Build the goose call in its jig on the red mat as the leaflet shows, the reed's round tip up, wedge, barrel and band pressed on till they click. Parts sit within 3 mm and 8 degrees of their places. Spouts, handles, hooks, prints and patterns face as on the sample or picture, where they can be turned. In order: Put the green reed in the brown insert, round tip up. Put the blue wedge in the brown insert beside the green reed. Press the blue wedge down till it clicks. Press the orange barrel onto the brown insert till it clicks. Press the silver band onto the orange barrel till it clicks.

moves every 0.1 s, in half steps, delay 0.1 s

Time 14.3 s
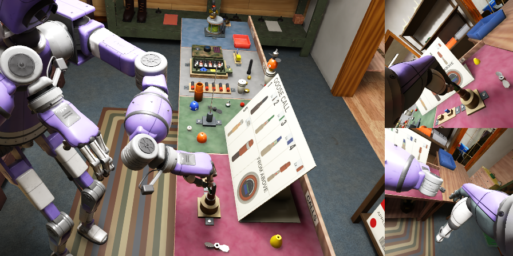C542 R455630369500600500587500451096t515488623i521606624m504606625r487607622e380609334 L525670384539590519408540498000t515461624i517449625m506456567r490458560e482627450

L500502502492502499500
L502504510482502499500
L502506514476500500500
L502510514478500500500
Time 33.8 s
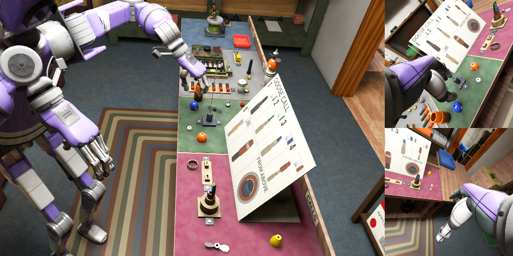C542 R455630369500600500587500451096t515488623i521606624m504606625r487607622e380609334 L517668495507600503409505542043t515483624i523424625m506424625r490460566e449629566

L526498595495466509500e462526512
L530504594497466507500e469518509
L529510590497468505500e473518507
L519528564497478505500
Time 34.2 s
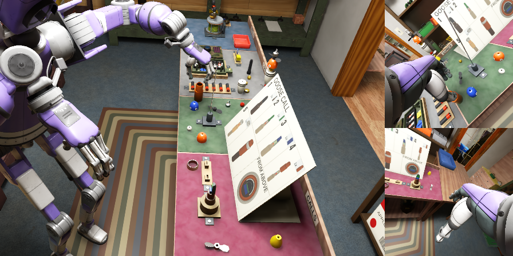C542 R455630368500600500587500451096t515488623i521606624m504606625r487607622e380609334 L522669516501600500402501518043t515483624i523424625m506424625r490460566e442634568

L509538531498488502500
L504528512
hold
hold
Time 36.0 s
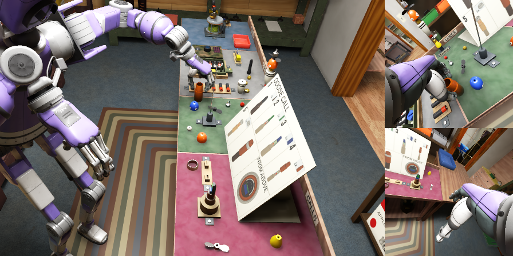C542 R455630369500600500587500451096t515488623i521606624m504606625r487607622e380609334 L524685519500600500401500513037t515479624i523427625m506428625r490460566e439636569

Lt500496500i500504500m500505500
Lt500496500i500504500m500505500
Li500504500m500505500
Lt500496500i500504500m500505500
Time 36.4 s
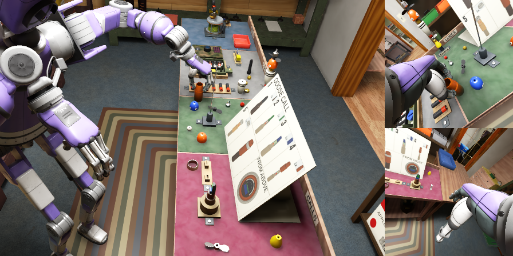C542 R455630369500600500587500451096t515488623i521606624m504606625r487607622e380609334 L524685519500600500401500513028t515475624i523432625m506433625r490460566e439636569

Lt500496500i500504500m500503500
Lt500501500i500504500m500500499
Li500504500
Lt500490498i500503499m500506498r500500499
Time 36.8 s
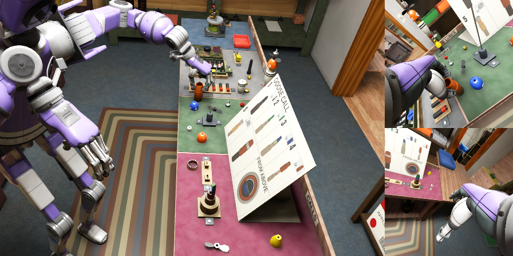C542 R455630369500600500587500451096t515488623i521606624m504606625r487607622e380609334 L524685519500600500401500513026t515476625i524435625m506434625r490460566e439636569

Lt502479494i499506498m500510497r500500497
Lt501482496i499504499m500508498
Lt502482495i499506498m499509497r500500497
L500488500i499508497m499510496r500500497
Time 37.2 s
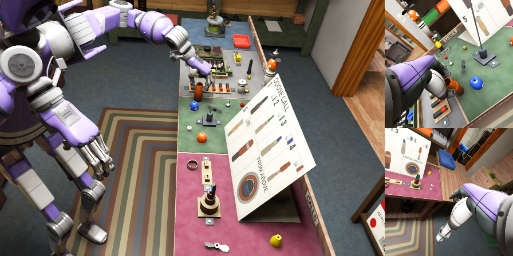C542 R455630369500600500587500451096t515488623i521606624m504606625r487607622e380609334 L524685519500600500401500513023t515473624i524435625m506435625r490460563e439636569

L500466498t502482495r500500497
L493444483r500500497
L483430460500502500500t501481494m500510496r500500497
L473428438500506500500t501480494
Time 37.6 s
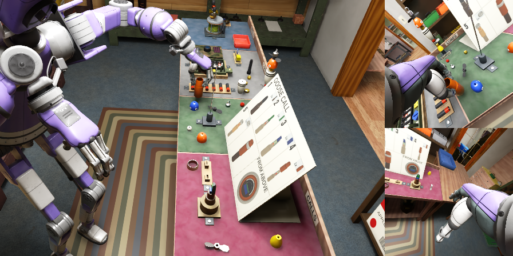C542 R455630369500600500587500451096t515488623i521606624m504606625r487607622e380609334 L522675515500600500401500513022t515473624i524436625m506436625r490460560e441634569

L469438422500508500500t502478493i498509498m500512496r500499497e540482487
L471450412500508500500t502475492i498511497m500513495e552476483
L476462407500508502500e565462475
L481470400500508502500r500499499
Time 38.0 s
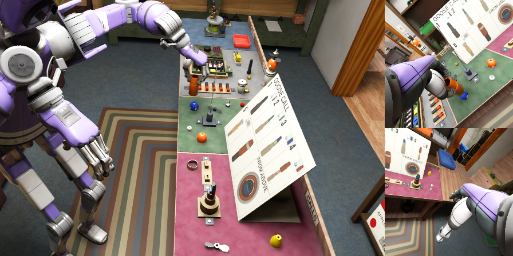C542 R455630369500600500587500451096t515488623i521606624m504606625r487607622e380609334 L516663497500600500402500519022t515472624i524435625m507436625r490459557e452628565

L487478395500508500500
L494488393500508500500
L499492397498508500500
L503492394498510500500
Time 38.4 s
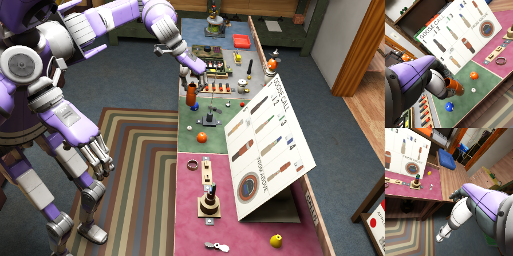C542 R455630369500600500587500451096t515488623i521606624m504606625r487607622e380609334 L514660474500600500403500525022t515472624i524436625m507436625r490458556e469615554

L507492393498510500500
L511490395500510500500e561448413
L515486396500512500500e550450413
L517484396500512500500e544458410
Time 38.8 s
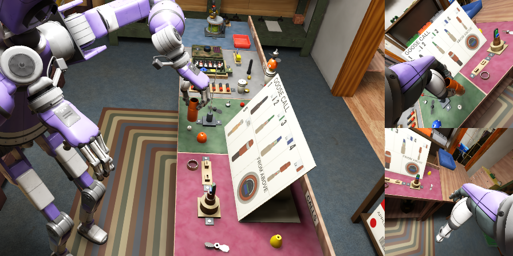C542 R455630369500600500587500451096t515488623i521606624m504606625r487607622e380609334 L516658451500600500405499532022t515472624i524436625m507436625r490458556e483604534

L520484399498512498500e536472411
L521484397498512498500e531476406
L521482397498512500500
L521482395498512500500
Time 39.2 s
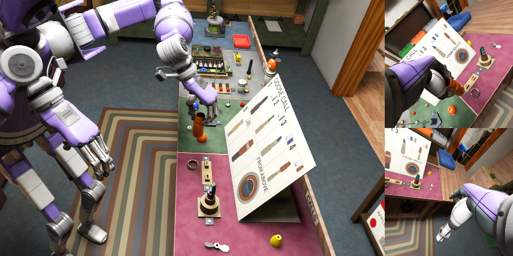C542 R455630369500600500587500451096t515488623i521606624m504606625r487607622e380609334 L521654429499600500409499541022t515472624i524436625m507436625r490458556e490598514

L522482399500512498500
L522482399500512498500
L522482399498512498500t503476492m499514494r500499500e503496406
L522486399498512498500e496498405
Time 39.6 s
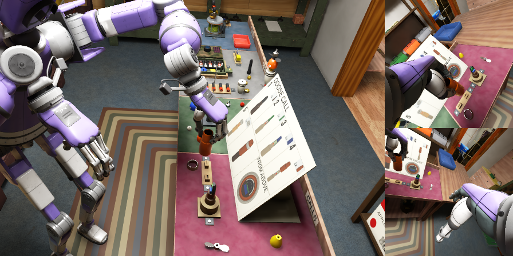C542 R455630369500600500587500451096t515488623i521606624m504606625r487607622e380609334 L525650406499600500413499549022t515472624i524436625m507436625r490458556e492597493

L520492401500512498500e492508406
L516508412500510498500e491518412
L511524441e492518442
L505530469
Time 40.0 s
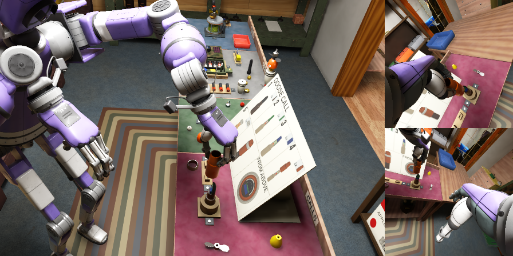C542 R455630368500600500587500451096t515488623i521606624m504606625r487607622e380609334 L528652388500600500416500554022t516473624i524436625m506436625r490457556e490600475

L504512489
L502504500
hold
hold
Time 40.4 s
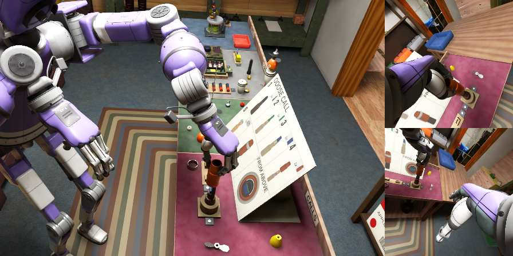C542 R455630369500600500587500451096t515488623i521606624m504606625r487607622e380609334 L529654386500600500416500554022t516473624i524436625m506436625r490457556e490601474

L500500500
Lt502471490i498513496m499516493
L498504500502500498500t503466486i498515495m499518491
L498508500501500496500i498516495
L498514500t503466485i498516494
L500520500
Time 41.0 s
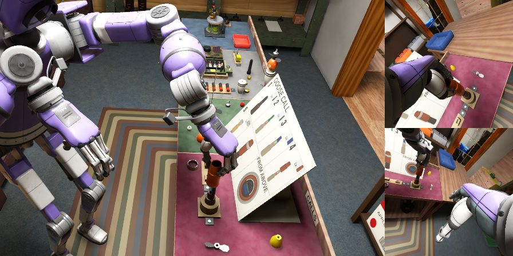C542 R455630368500600500587500451096t515488623i521606624m504606625r487607622e380609334 L529655386502600500416502554021t516472624i524436625m507436625r490457556e490601474

L502526500
L502530500
L502530500
L500528502
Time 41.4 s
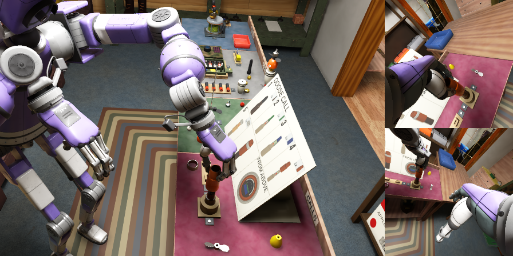C542 R455630369500600500587500451096t515488623i521606624m504606625r487607622e380609334 L529661386502600500416502554021t516472624i525436625m507436625r490457556e491604473

L500528502
L500526500
L500526498
L500526500
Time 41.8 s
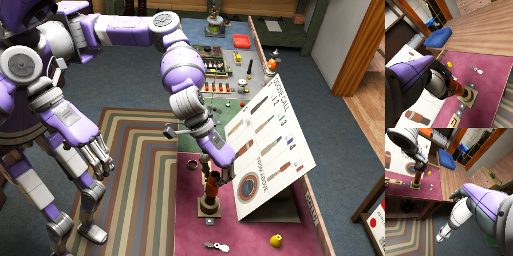C542 R455630369500600500587500451096t515488623i521606624m504606625r487607622e380609334 L529666387502600500416502554021t516472624i525436625m507436625r490457556e491607473

L500530500e499506496
L500538502e501510494
L500536500
L498544502t504465485m499517493
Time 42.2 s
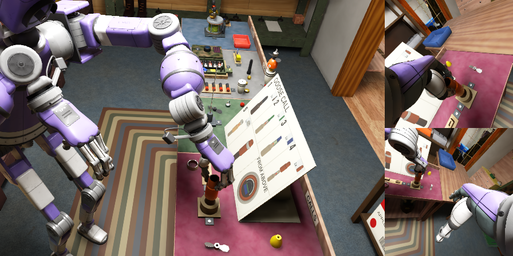C542 R455630369500600500587500451096t515488623i521606624m504606625r487607622e380609334 L529669386503600499416503554021t515472624i525437625m507436625r490457556e491608473

L498544502
hold
hold
L498524502t503473491i497511497m499513496
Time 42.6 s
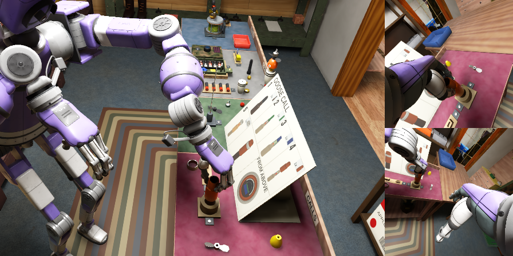C542 R454630369500600500587500451096t515488623i521606624m504606625r487607622e380609334 L529671386504600499416504554021t515473624i525437624m507436624r490457556e492609472

L498514502t501490498i499504499m500505499
L500506502t500501500i501500500m500500499
L500500502502500502500t500501500i501499500m500499500
L498496502t500501500i500498500m500498500
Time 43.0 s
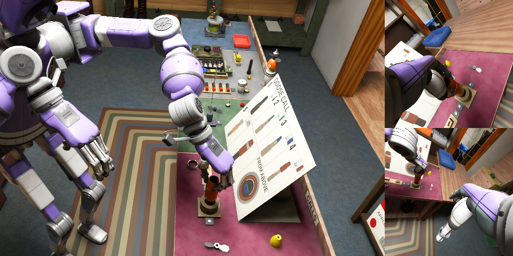C542 R455630368500600500587500451096t515488623i521606624m504606625r487607622e380609334 L529671386503600500416502554024t514475624i525436625m507435624r490457556e492609473

L498492502t500502500i500498500m500498500
L500480502t500506500i500494500m500494500r500501501
L502466500t501511500i499488501m500488501r500501505
L500452500i499488501r500501505
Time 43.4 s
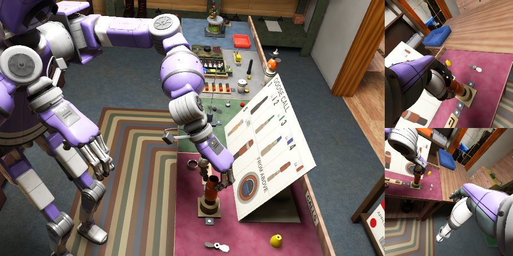C542 R455630369500600500587500451096t515488623i521606624m504606625r487607622e380609334 L529668387502600501416502554033t514479624i525431625m507430624r490458557e491607473

L498444500r500501505e494470503
L499446506t500502500r500501505e495468507
L498458514m500499500r500501504
L497488543500502502500r500501503
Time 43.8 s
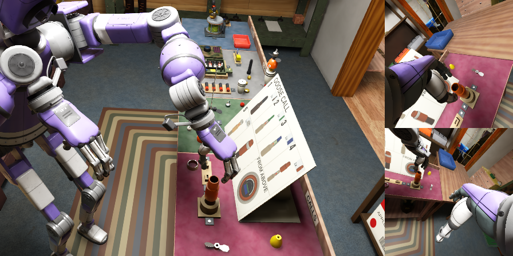C542 R455630368500600500587500451096t515488623i521606624m504606625r487607622e380609334 L529656387503600500416502554050t515486624i524421626m507422625r490459564e491601475

L496520572
L489540583498504502500t500499500
L483550578498504502500e510512582
L478556573501504504500
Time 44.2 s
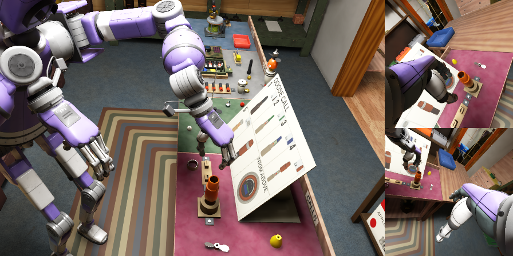C542 R455630369500600500587500451096t515488623i521606624m504606625r487607622e380609334 L527661402502600500417501556050t515486624i524421626m507421625r490460566e494603492

L473560569
L473560567
L471564568
L474568563e497528553
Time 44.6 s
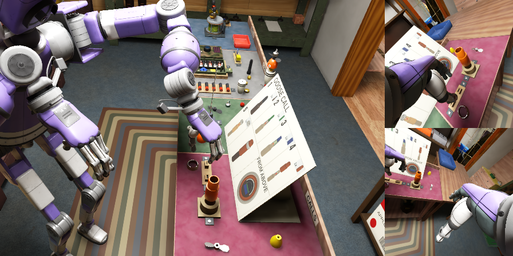C542 R455630368500600500587500451096t515488623i521606624m504606625r487607622e380609334 L521674417500600500418500557049t515486624i524421626m507421625r490460566e494608507

L478568552e496526539
L485562533
L494550513
L499530504
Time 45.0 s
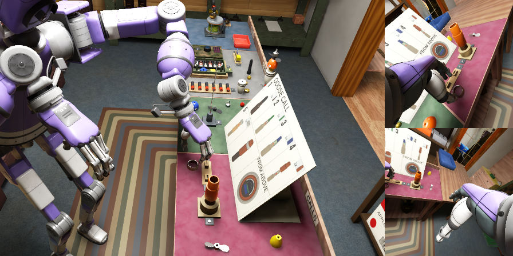C542 R455630369500600500587500451096t515488623i521606624m504606625r487607622e380609334 L517687427500600500418500557049t515486624i524421626m507421625r490460566e494614512

hold
hold
hold
L500502500500512500500
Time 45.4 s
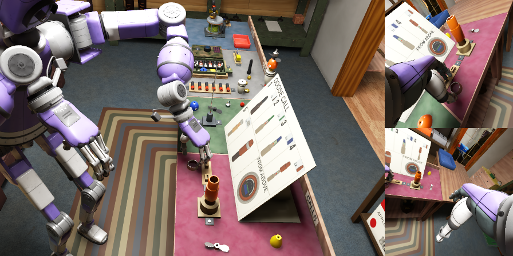C542 R455630369500600500587500451096t515488623i521606624m504606625r487607622e380609334 L517690427500600500418500557049t515486624i524421626m507421625r490460566e494615512

L502504500500522500500
L502506500500528500500
L500508500500532500500
L500508500500534500500
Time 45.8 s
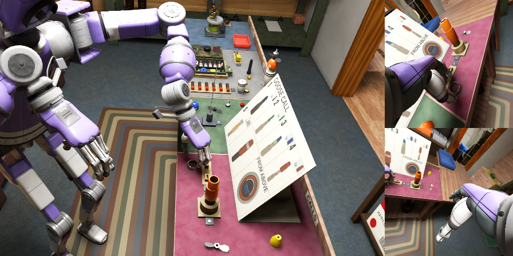C542 R455630369500600500587500451096t515488623i521606624m504606625r487607622e380609334 L517691427500600500429500570049t515486624i524421626m507421625r490460566e493615514

L500508500500534500500e498488502
L500512500498532500500
L502516500498530500500
L500522500500520500500
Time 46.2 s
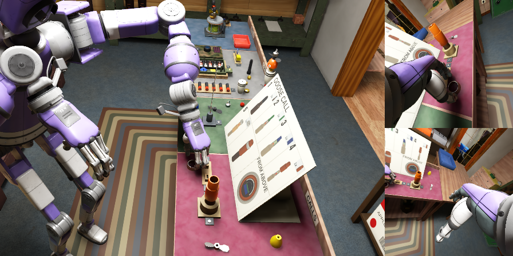C542 R455630368500600500587500451096t515488623i521606624m504606625r487607622e380609334 L517694427500600500450500587049t515486624i524421626m507421625r490460566e493614515

L500526500500510500500
L500518500
hold
L500500500500500500500
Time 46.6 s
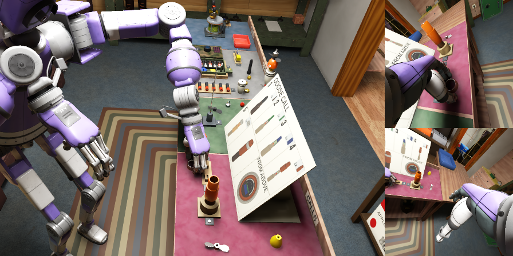C542 R455630369500600500587500451096t515488623i521606624m504606625r487607622e380609334 L517697427500600500454500589049t515486624i524421626m507421625r490460566e493615514

hold
Lt500497500i499504500m499503500
Lt500495500i499506500m499505500
Lt500495500i500506500m500505500
Lt500496500i500506500m500505500
Lt500496500i500506500m500505500
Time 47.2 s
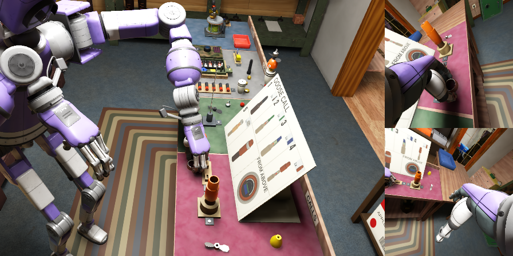C542 R455630369500600500587500451096t515488623i521606624m504606625r487607622e380609334 L517697427500600500454500589040t515481624i524427626m506426625r490460566e493615514

Lt500496500i500506500m500505500
Lt500496500i500506500m500505500
Lt500501500i500501499m500505500
Lt500498500i500503499m500501500
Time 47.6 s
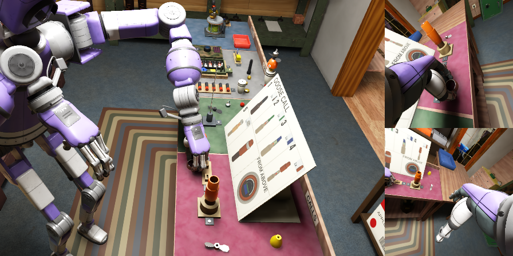C542 R455630369500600500587500451096t515488623i521606624m504606625r487607622e380609334 L517697427500600500454500589033t515480625i524432626m506431625r490460566e493615514

Lt501492499i499505499m500502499r500500499
Lt501486497i499507499m500503498r500500497
Lt501488498i499506499
L500498500t501488498i499507499m500505499r500500497
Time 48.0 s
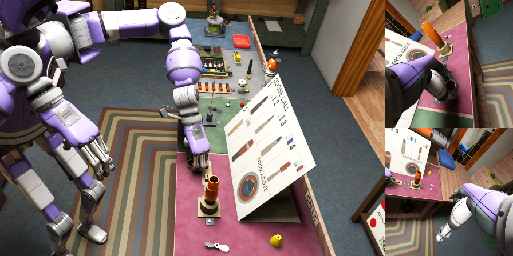C542 R455630369500600500587500451096t515488623i521606624m504606625r487607622e380609334 L517697427500600500454500589031t515478624i524433626m506432625r490460564e493615514

L500480500i499508498m500505499r500500497
L501458496500498500500t501488498
L507436479500492500500r500500497
L510424462500486500500t501487497r500499497e501460471
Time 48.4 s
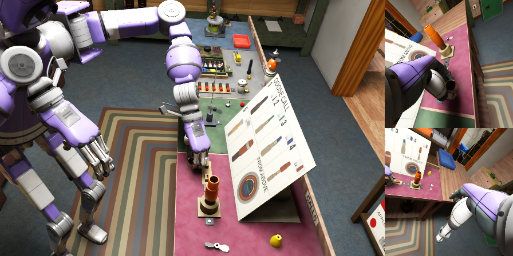C542 R455630369500600500587500451096t515488623i521606624m504606625r487607622e380609334 L518691426500600500453500588030t515478624i524434626m506433625r490460560e493612514

L515424445500480500500e504456451
L519432434500476500500m500505498r500499498
L520436428500474500500t502487497r500499498
L520434428500472500500t502486497i499508498
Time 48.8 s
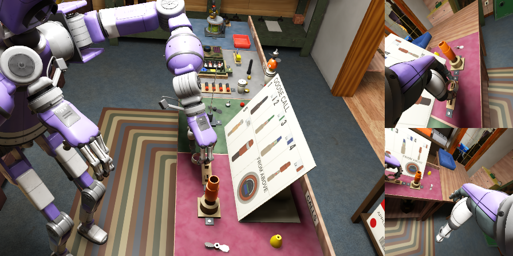C542 R455630369500600500587500451096t515488623i521606624m504606625r487607622e380609334 L521675414500600500440500580030t514478624i524433626m506433625r490459557e494603502

L519436430500472500500r500499499
L518436428500472498500r500499499
L522442423500472498500t502485497m500506498e483472412
L522456425500476500500i499509498
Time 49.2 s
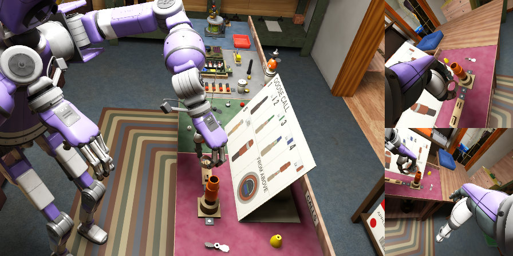C542 R455630369500600500587500451096t515488623i521606624m504606625r487607622e380609334 L525661398500600500424500565030t515478624i524433626m506433625r490457556e492598484

L516488440500484498500
L510516462500492498500
L507520483
hold
